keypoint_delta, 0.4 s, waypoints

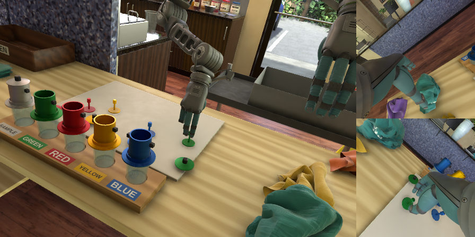R 105 407 675, 0 100 1, -31 1 -95, 36, tips 15 20 125, 24 73 126, 7 71 126, -10 40 66. L 267 148 414, 0 100 0, 45 0 89, 96, tips 15 12 123, 21 -106 124, 4 -106 125, -13 -107 122. Camera 471, 8 49 87, 99 -15 0

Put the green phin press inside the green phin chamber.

R500508500496500487504500511t501509499i500492499m500494499r500501499 L500500500
